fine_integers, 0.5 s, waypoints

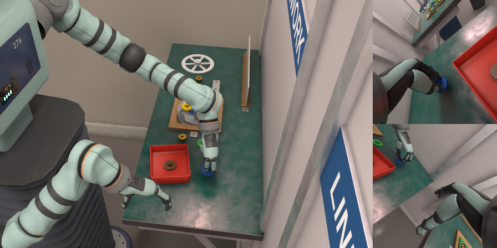R 408 -115 163, 0 0 -100, 96 26 0, 81, tips 13 -10 103, 18 89 104, 3 90 105. L 514 131 40, 0 1 -100, -42 91 0, 5, tips 13 -31 104, 20 -48 106, 5 -50 105. Base. Camera 614 -592 928, -16 70 -70, 97 23 1
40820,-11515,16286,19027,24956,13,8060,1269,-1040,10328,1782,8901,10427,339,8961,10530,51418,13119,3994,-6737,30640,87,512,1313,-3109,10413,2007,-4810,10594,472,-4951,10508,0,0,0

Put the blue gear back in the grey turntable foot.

40771,-11456,16318,19025,24950,13,8060,1258,-1032,10331,1784,8896,10429,337,8961,10529,48830,19700,6994,-11976,29004,-10,0,1451,-4280,9982,1845,-4081,10347,463,-4361,10249,9,-13,-1
